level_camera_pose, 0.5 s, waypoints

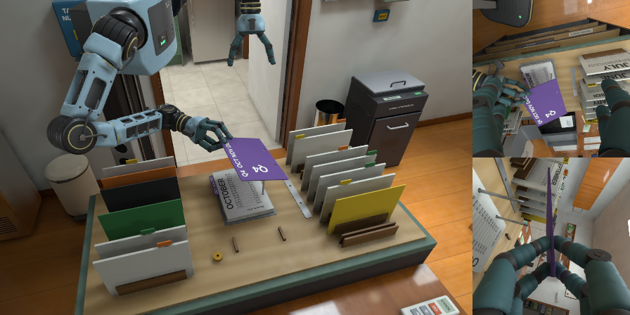R -43 576 756, 88 12 -45, 22 -96 17, 0, tips 19 -5 130, 19 7 131, -19 6 131, -19 -6 130. L 40 395 935, 1 97 -23, 100 0 6, 112, tips 19 66 131, 19 -66 131, -19 -66 131, -19 66 131. Base. Camera 768, -1 65 76, 100 2 0
R489644439588512455522404517000t500500500i500500500m500500500r500500500 L510599484501597477600500506112t500500500i500500500m500500500r500500500 B500500500

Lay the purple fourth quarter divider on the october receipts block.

R483650443585513450522403511000t500528480i500457460m500459462r500540463
